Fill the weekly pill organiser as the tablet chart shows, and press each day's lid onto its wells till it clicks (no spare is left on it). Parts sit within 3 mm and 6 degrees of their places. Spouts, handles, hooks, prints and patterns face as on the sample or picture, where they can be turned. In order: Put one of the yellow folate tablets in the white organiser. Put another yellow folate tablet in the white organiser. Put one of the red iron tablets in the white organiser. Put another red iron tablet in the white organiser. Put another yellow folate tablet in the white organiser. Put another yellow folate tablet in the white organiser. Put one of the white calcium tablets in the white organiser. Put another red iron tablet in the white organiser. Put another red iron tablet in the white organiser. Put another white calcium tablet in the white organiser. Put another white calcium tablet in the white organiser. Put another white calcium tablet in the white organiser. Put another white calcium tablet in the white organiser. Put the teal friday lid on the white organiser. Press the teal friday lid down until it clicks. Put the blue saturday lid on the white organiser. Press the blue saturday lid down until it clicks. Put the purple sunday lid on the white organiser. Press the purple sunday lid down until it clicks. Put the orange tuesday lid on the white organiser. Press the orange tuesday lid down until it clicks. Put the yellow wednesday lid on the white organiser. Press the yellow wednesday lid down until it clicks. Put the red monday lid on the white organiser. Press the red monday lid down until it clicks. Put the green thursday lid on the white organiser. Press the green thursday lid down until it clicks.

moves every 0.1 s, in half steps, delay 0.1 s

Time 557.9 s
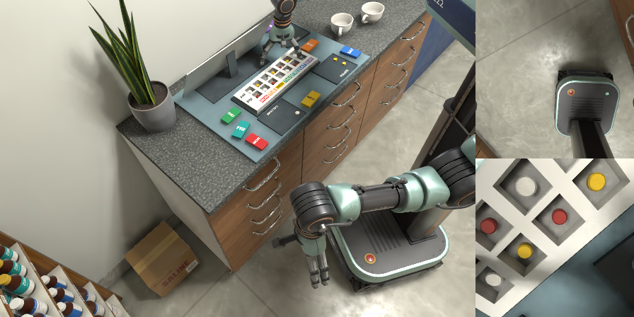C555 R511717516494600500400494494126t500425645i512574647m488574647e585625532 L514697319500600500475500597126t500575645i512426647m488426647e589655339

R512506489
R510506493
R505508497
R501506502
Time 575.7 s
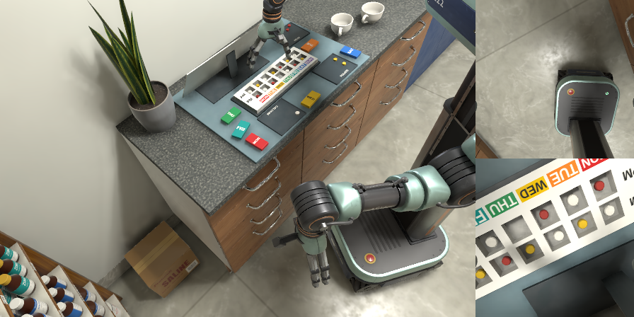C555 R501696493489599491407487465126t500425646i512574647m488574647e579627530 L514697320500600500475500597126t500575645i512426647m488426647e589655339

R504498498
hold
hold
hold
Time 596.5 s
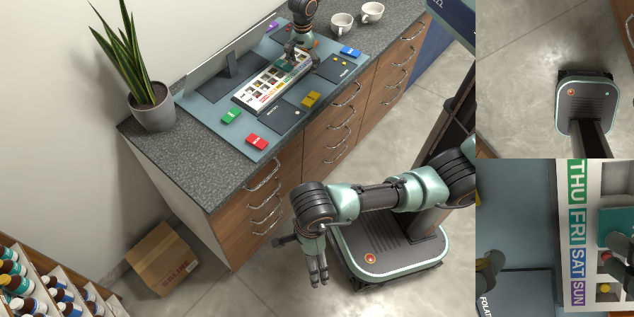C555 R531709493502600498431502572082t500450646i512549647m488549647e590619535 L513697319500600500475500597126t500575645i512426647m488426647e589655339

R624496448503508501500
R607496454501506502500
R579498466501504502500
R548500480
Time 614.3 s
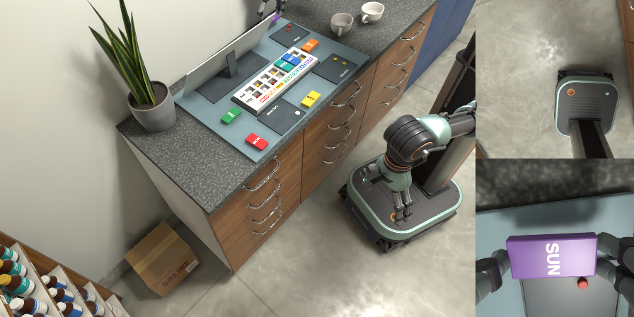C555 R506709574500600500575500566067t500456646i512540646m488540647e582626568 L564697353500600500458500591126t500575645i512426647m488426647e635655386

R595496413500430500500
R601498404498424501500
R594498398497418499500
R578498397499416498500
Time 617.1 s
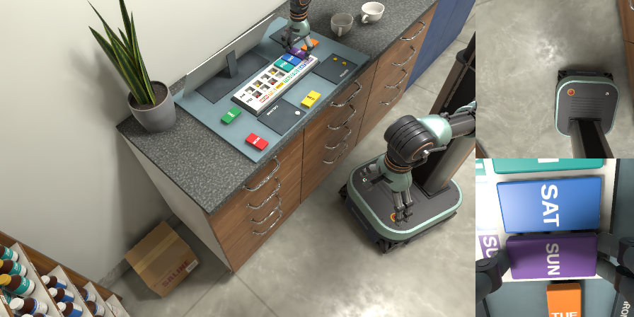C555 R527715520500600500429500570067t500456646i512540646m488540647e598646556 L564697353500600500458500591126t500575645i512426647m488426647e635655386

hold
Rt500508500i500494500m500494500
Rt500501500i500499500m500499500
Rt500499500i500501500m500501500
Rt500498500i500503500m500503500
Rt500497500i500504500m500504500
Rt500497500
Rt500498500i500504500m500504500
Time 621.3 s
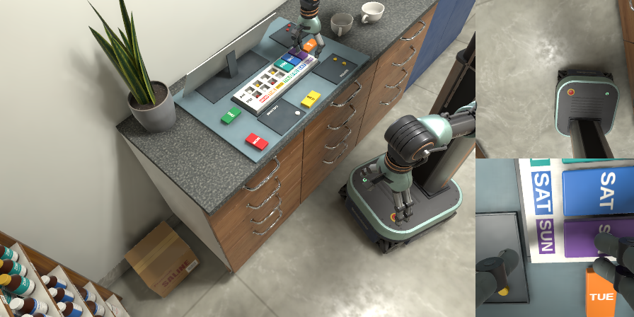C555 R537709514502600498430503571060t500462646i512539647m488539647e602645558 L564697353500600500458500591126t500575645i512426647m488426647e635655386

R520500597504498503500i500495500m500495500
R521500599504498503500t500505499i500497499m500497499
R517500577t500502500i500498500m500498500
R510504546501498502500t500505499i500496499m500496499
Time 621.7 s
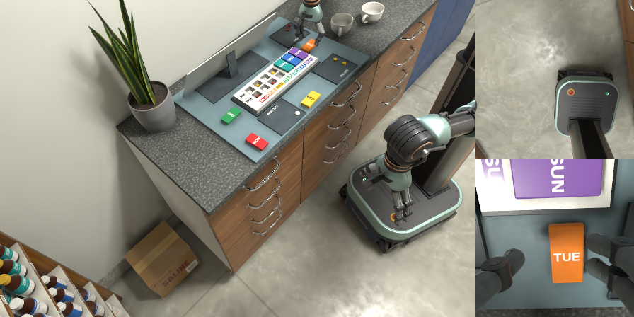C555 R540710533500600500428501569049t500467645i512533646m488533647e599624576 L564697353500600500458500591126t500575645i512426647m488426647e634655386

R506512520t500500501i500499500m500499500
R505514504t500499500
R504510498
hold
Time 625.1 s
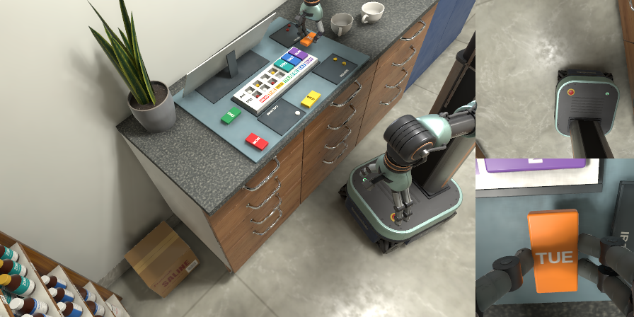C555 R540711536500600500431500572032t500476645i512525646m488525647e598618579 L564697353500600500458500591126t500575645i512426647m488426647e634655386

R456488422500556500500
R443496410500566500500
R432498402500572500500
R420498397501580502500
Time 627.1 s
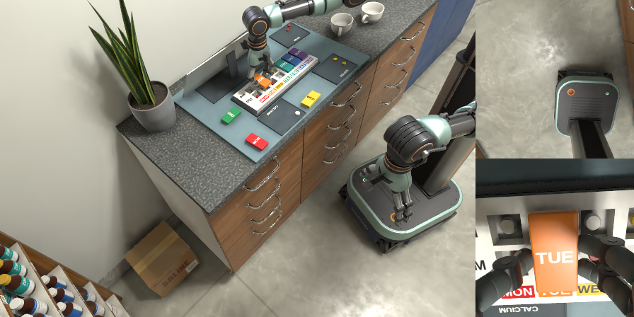C555 R491712483500600500571500570032t500476645i512525646m488525647e567647507 L564697353500600500458500591126t500575645i512426647m488426647e635655386

hold
hold
R502498504
hold
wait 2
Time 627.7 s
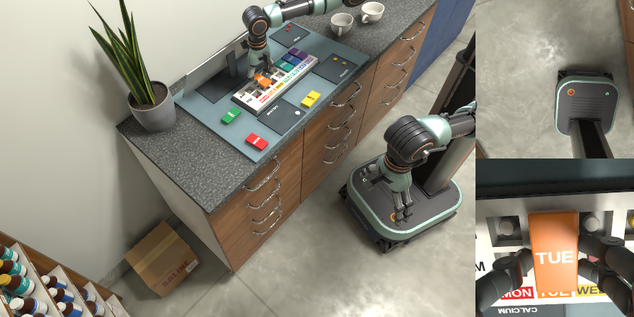C555 R491712484500600500571500570032t500476645i512525646m488525647e567647507 L564697353500600500458500591126t500575645i512426647m488426647e635655386

R501500497
R500504496
R500510496
R501514497
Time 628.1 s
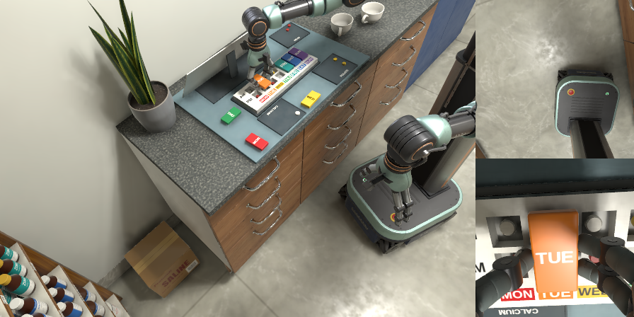C555 R491713483500600500571500570032t500476645i512525646m488525647e567646507 L564697353500600500458500591126t500575645i512426647m488426647e635655386

R503514496
R504508498
hold
hold
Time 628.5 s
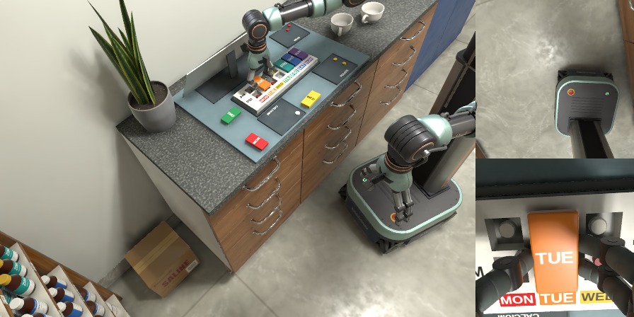C555 R490714483500600500571500570032t500476645i512525646m488524646e566646506 L564697353500600500458500591126t500575645i512426647m488426647e635655386

hold
hold
hold
R504506498
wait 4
R505506497
hold
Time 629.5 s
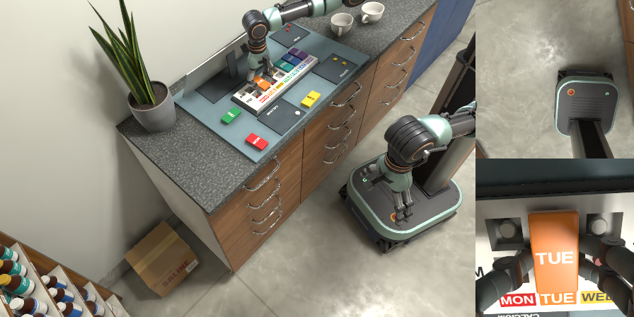C555 R490714483500600500571500570032t500476645i512525646m488525646e566646506 L564697353500600500458500591126t500575645i512426647m488426647e635655386

hold
hold
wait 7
R506506499
hold
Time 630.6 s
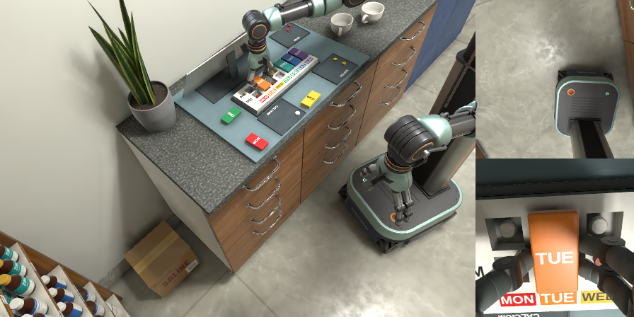C555 R490714483500600500571500570032t500476645i512525646m488525646e566646506 L564697353500600500458500591126t500575645i512426647m488426647e635655386

hold
R506504499
R506500499
R505498497
R505496497
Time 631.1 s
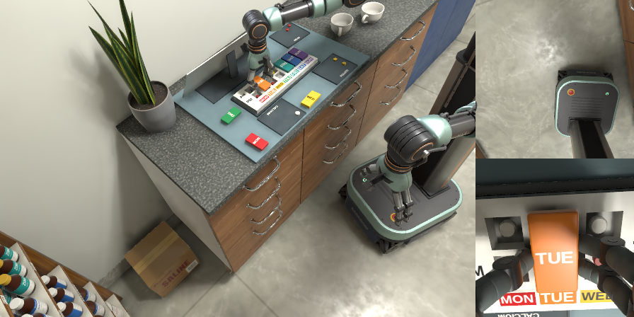C555 R491714483500600500571500570032t500476645i512525646m488525646e567646506 L564697353500600500458500591126t500575645i512426647m488426647e635655386

R504496498
R503500501
R503504501
R503504501
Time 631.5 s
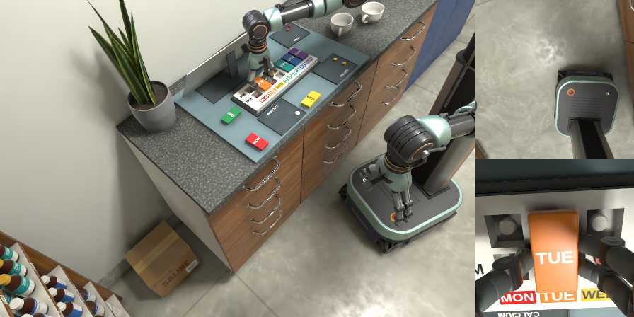C555 R491715482500600500571500570032t500476645i512525646m488525646e567647506 L564697353500600500458500591126t500575645i512426647m488426647e635655386

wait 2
Rt500506498i500495499m500494499
Rt500501500i500499500m500500501
Rt500499500i500502500m500502500
R503502501t500498500i500503500m500503500
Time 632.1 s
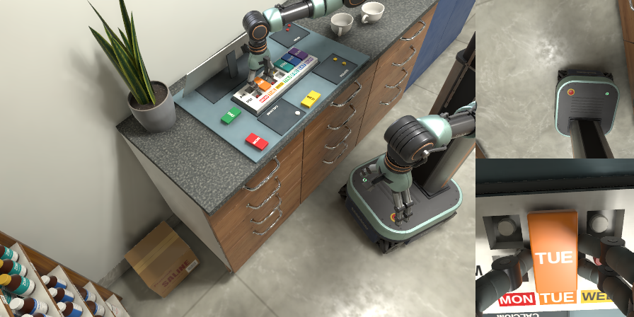C555 R491715482500600500571500570033t500475645i512525646m488525646e567646506 L564697353500600500458500591126t500575645i512426647m488426647e635655386

Rt500498500i500503500m500503500
Rt500498500
Rt500498500i500502500m500503500
Rt500498500i500502500
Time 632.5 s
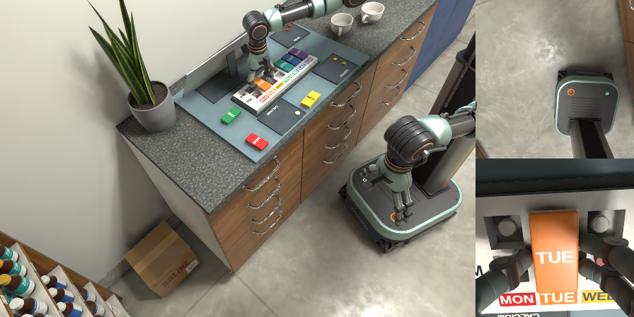C555 R491715482500600500571500570037t500473645i512527646m488527646e567646506 L564697353500600500458500591126t500575645i512426647m488426647e635655386

R504498503
R505492502i500502500m500502501
R503480501i500501500
R502468499t500499500i500499500m500500501
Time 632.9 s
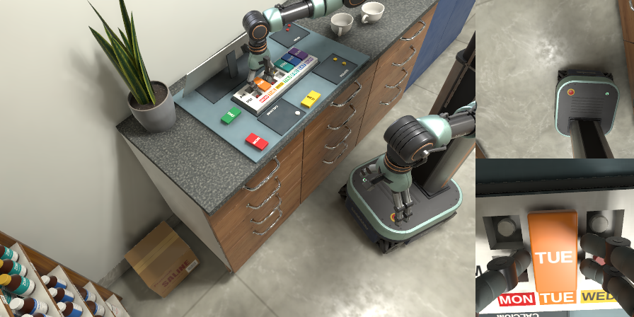C555 R491715483500600500571500570040t500471645i512529646m488529646e567647506 L564697353500600500458500591126t500575645i512426647m488426647e635655386

R495468494m500499500
R485480483499500503500
R477492478497500504500
R477500478497500504500i500500501
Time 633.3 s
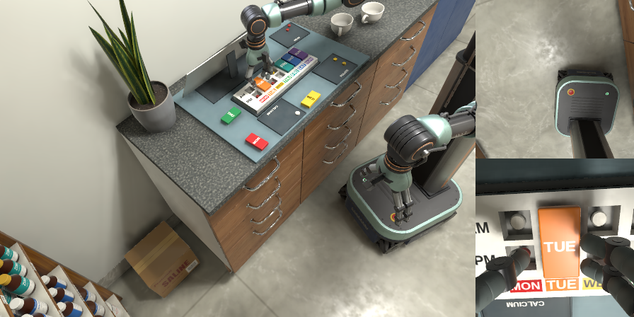C555 R489710481499600500571501570041t500471645i512528646m488529647e566645505 L564697353500600500458500591126t500575645i512426647m488426647e635655386

R484506486
R495514494498500501500
R503524501
R503528501
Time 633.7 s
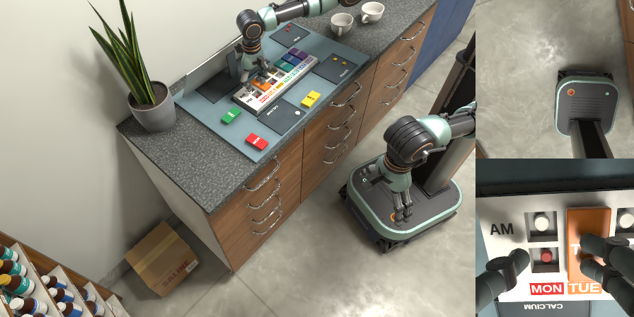C555 R485711478498600498571503570041t500470645i512528647m488529647e563643502 L564697353500600500458500591126t500575645i512426647m488426647e635655386

R503534501i500501500
R503536501
R501536502
R501536502i500502502m500501502
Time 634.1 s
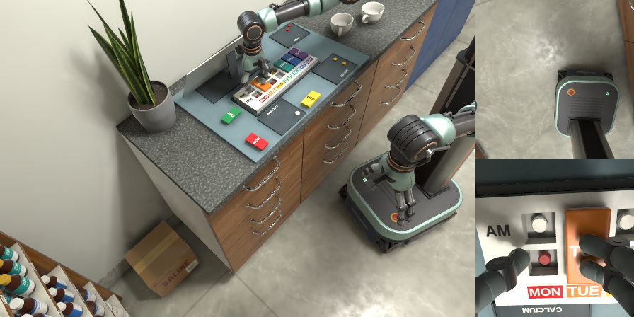C555 R486712478498600499571502570040t500470645i512528645m488528645e561640501 L565697353500600500458500591126t500575645i512426647m488426647e635655386

R503536501m500501503
Ri500501503
hold
R504530503i500501503m500500503
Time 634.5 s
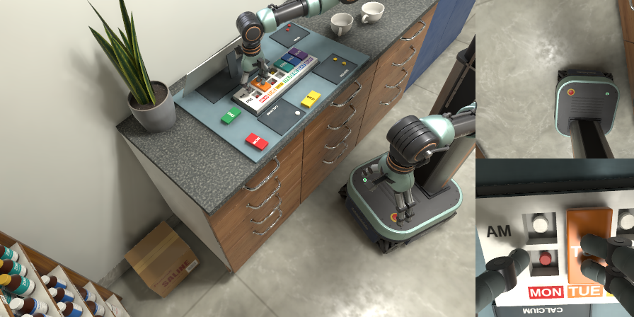C555 R485712478499600500571501570041t500470645i512529645m488529645e560640500 L565697353500600500458500591126t500575645i512426647m488426647e634655386

R504518503i500502503m500500503
R505504502i500502503m500501503
R505488502i500502503m500501503
R520480499
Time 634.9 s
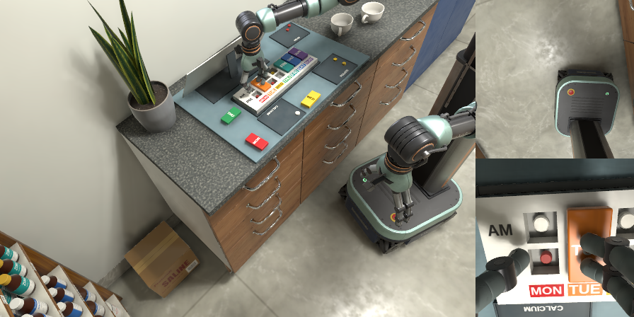C555 R485712477499600499571501570041t500470645i512529647m488529647e561641501 L564698353500600500458500591126t500575645i512426647m488426647e634655386

R539482493497498504500i500501500m500499500
R572490483499496503500t500493500i500506498m500506498
R601496473500494500500t500484500i500514498m500514498
R623498464501494497500t500480500i500518498m500520498
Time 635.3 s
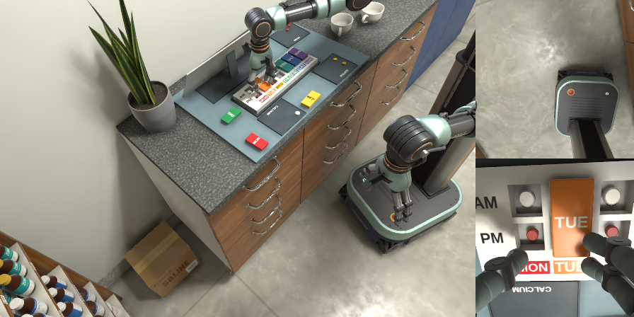C555 R495709475498600498570503572048t500467645i512533648m488532648e569648504 L564697353500600500458500591126t500575645i512426647m488426647e635655386

R629498461503494496500i500514499m500515499
R625498463504494498500
R621500465504494498500
R602502471501494497500
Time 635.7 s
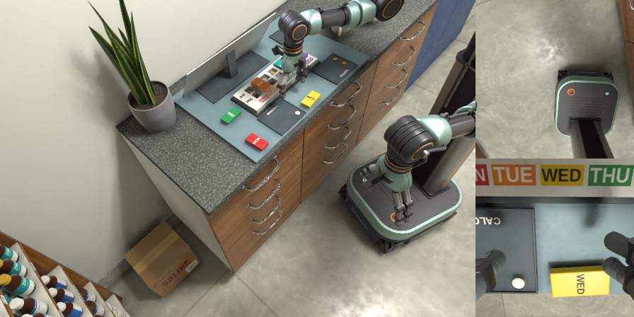C555 R521709468499600500566501575082t500450645i512548647m488549646e591659502 L564697353500600500458500591126t500575645i512426647m488426647e635655386

R571502480
R541508488
R516516496
R505518502
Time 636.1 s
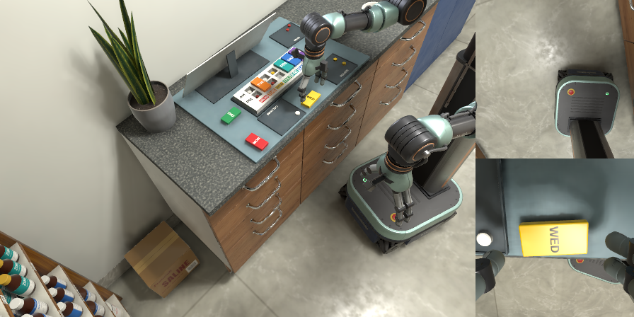C555 R534710464500600500565500576083t500449645i512549646m488549646e605662497 L564697353500600500458500591126t500575645i512426647m488426647e635655386

R501510502
hold
hold
hold
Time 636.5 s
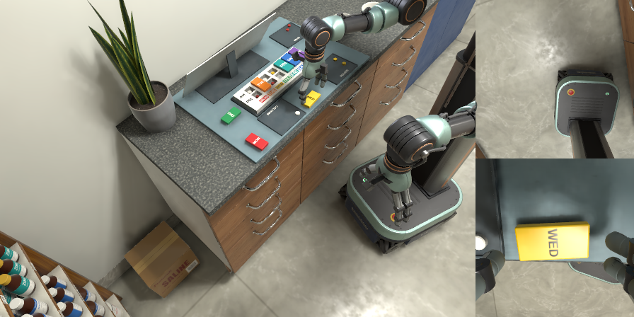C555 R534712464500600500565500576083t500449645i512549646m488549646e606662497 L564697353500600500458500591126t500575645i512426647m488426647e635655386

R501504502
R499510503
R499522503
R501528502
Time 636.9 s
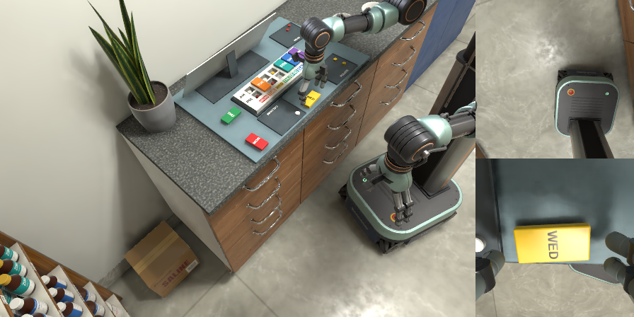C555 R534714464500600500565500576083t500449645i512549646m488549646e606662497 L564697353500600500458500591126t500575645i512426647m488426647e635655386

R504526503
R504516503
R503508501
Rt500506500i500495500m500495500
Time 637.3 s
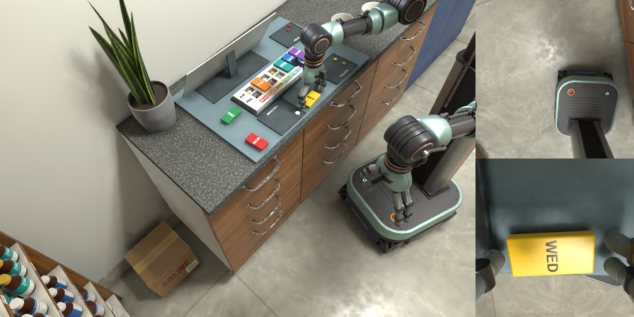C555 R534719464500600500565500576083t500449645i512549646m488549646e606662498 L564697353500600500458500591126t500575645i512426647m488426647e635655386

Rt500507500
Ri500495500m500495500
Rt500502500i500495500m500495500
Ri500495500m500495500
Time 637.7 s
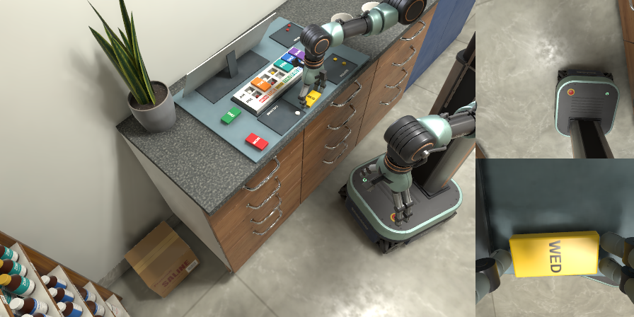C555 R534719464500600500565500576072t500456645i512544646m488544646e606662498 L564697353500600500458500591126t500575645i512426647m488426647e635655386

Rt500501500i500495500m500495500
Rt500499500i500500501m500499500
Rt500506500i500497500m500497500
Rt500511499i500493499m500494499
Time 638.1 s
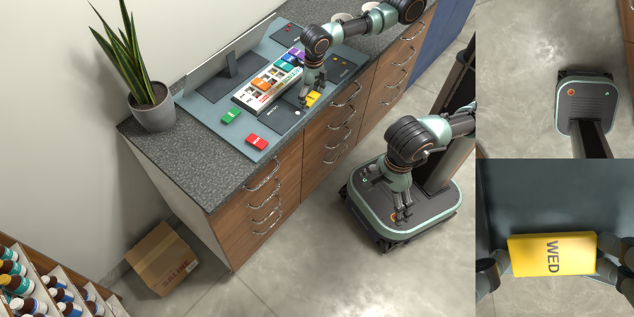C555 R534719464500600500565500576070t500454645i512542647m488542646e606662498 L564697353500600500458500591126t500575645i512426647m488426647e635655386

Rt500515498i500489498m500490499
Ri500490499
R501492502t500515498i500488499m500488499
R501482502
R501462502500498500500
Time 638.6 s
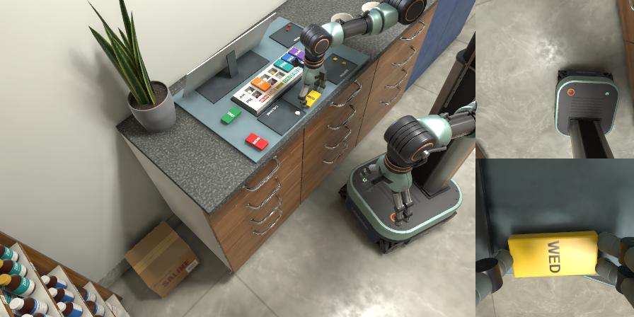C555 R534719464500600500565500576067t500457645i512541646m488541646e606662498 L564697353500600500458500591126t500575645i512426647m488426647e635655386

R499448503500496500500
R488448511500484500500
R472460521500466500500
R453476535500442500500
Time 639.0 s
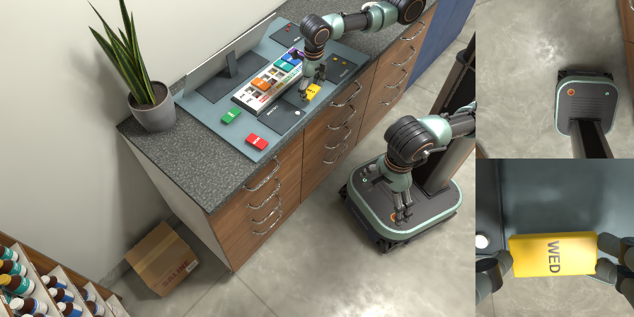C555 R533710465500600500561500579067t500457645i512541646m488541646e605662498 L564697353500600500458500591126t500575645i512426647m488426647e635655386

R436490551500422500500
R423498560500410500500
R421498561500406500500
R421498561500404500500
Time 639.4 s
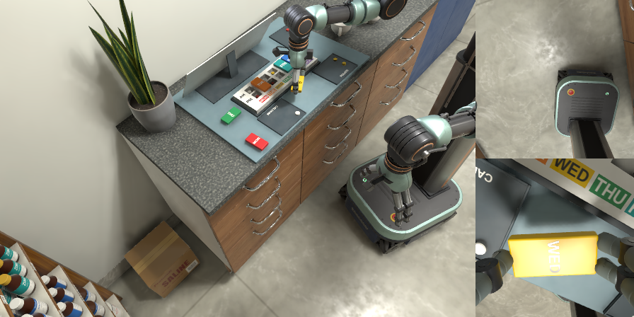C555 R520707474500600500516500599067t500457645i512541646m488541646e592660507 L564697353500600500458500591126t500575645i512426647m488426647e635655386

R424498559500406500500
R430496556501410502500
R439498547499422503500
R458502533498444501500
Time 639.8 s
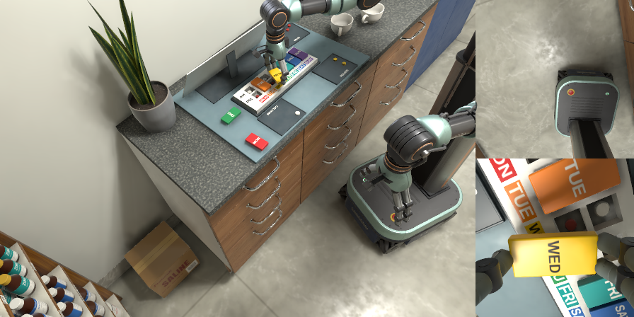C555 R504707486501600501451500587067t500457645i512541646m488541646e578654514 L564697353500600500458500591126t500575645i512426647m488426647e635655386

R477506521500468500500
R493512508501486502500
R499514503
R504510498
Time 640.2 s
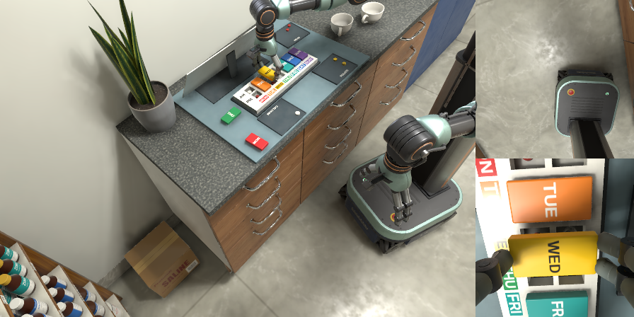C555 R497709491500600500429500571067t500457645i512541646m488541646e573651516 L564697353500600500458500591126t500575645i512426647m488426647e635655386

R502502499
hold
R503498501
hold
hold
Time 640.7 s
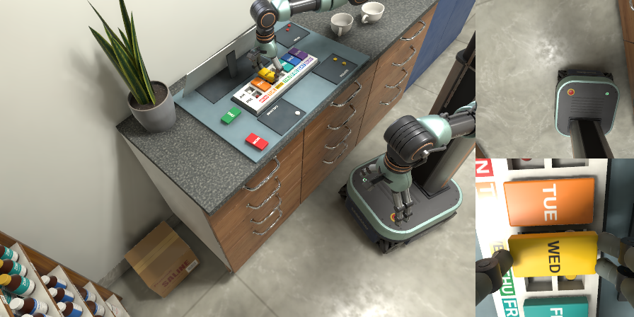C555 R497711491500600500429500571067t500457645i512541646m488541646e574651515 L564697353500600500458500591126t500575645i512426647m488426647e635655386

R503500501
R504504500
R504510500
R504516498
R502514499
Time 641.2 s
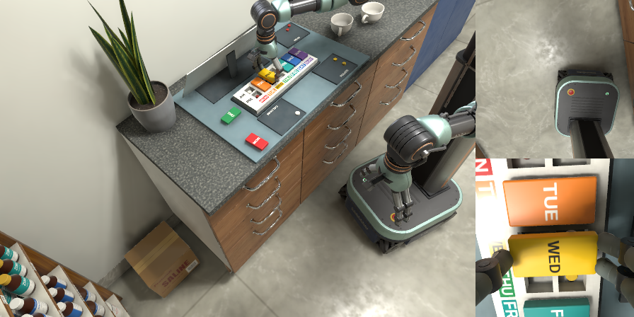C555 R498712491500600500429500571067t500457645i512541646m488541646e574651515 L564697353500600500458500591126t500575645i512426647m488426647e635655386

R502508499
hold
R503500501
hold
hold
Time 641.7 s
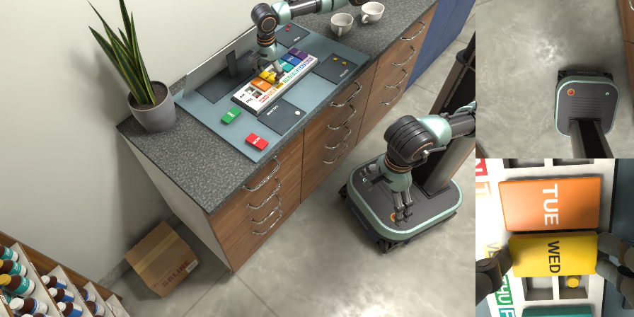C555 R498714490500600500429500571067t500457645i512541646m488541646e574651515 L564697353500600500458500591126t500575645i512426647m488426647e635655386

R503500501499500498500t500511499i500491499m500491499
Rt500504500i500497500m500497500
Rt500499500i500501500m500501500
Rt500498500i500502500m500502500
Rt500497500i500503500m500503500
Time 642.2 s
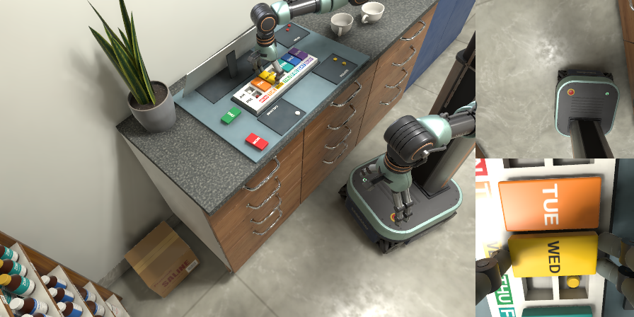C555 R498714491501600500429500571070t500455645i512542646m488542646e573651515 L564697353500600500458500591126t500575645i512426647m488426647e635655386

Rt500497500i500503500m500503500
Ri500503500m500503500
Rt500499500
hold
R502490499
R502484499
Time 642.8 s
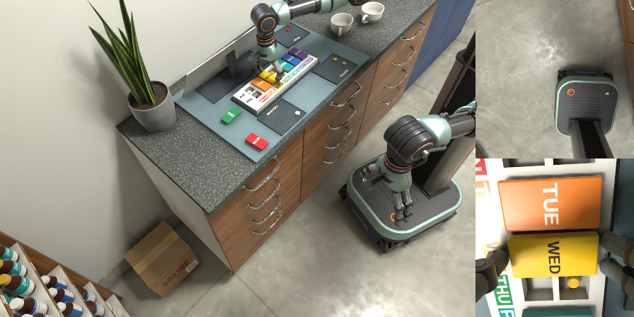C555 R498715491501600500429501571076t500453645i512546646m488546646e574651515 L564697353500600500458500591126t500575645i512426647m488426647e635655386

R504476498
R509472495
R522478482499500498500
R537488468496500497500
